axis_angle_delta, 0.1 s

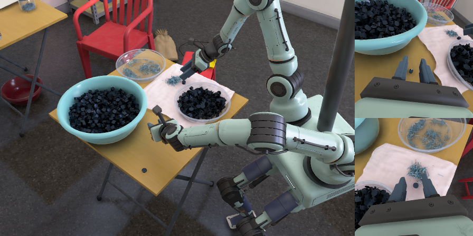R 192 -506 59, 64 -26 -72, -39 -92 0, 42. L 398 -242 66, 12 -83 -54, -99 -15 0, 32. Camera 588 573 975, -22 -65 -72, -95 32 0

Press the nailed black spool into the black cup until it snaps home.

right position: 0.0 0.0 -0.1; gripper: 3.0
left position: 0.0 0.0 0.0; gripper: 1.7
